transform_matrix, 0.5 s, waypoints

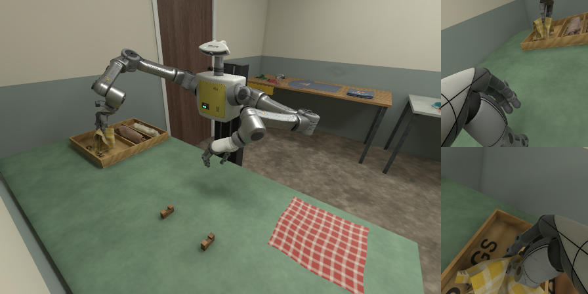R 708 -291 932, 27 4 -96, -1 -100 -4, 0, tips 18 49 132, 29 59 136, 6 59 134, -11 54 132. L 552 364 933, -9 -27 -96, -70 70 -13, 43, tips 14 -21 134, 25 -80 136, 6 -80 135, -11 -81 131. Base. Camera 1122 794 1410, -71 -50 -50, -59 80 3
right matrix: 0.963 -0.007 0.270 0.708 -0.018 -0.999 0.037 -0.291 0.270 -0.040 -0.962 0.932; gripper: 0.000; thumb: 0.018 0.049 0.132; index: 0.029 0.059 0.136; middle: 0.006 0.059 0.134; ring: -0.011 0.054 0.132
left matrix: -0.708 -0.700 -0.093 0.552 -0.658 0.701 -0.273 0.364 0.257 -0.132 -0.957 0.933; gripper: 0.043; thumb: 0.014 -0.021 0.134; index: 0.025 -0.080 0.136; middle: 0.006 -0.080 0.135; ring: -0.011 -0.081 0.131
base: 0.000 0.000 0.000

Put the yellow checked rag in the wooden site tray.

right matrix: 0.989 -0.007 0.150 0.707 -0.036 -0.981 0.190 -0.353 0.146 -0.193 -0.970 0.883; thumb: 0.020 0.072 0.120; index: 0.022 0.042 0.128; middle: 0.006 0.052 0.131; ring: -0.011 0.055 0.132
left matrix: -0.707 -0.701 -0.094 0.552 -0.658 0.701 -0.273 0.364 0.257 -0.132 -0.957 0.933; thumb: 0.013 -0.021 0.134; index: 0.025 -0.081 0.136; middle: 0.006 -0.081 0.135
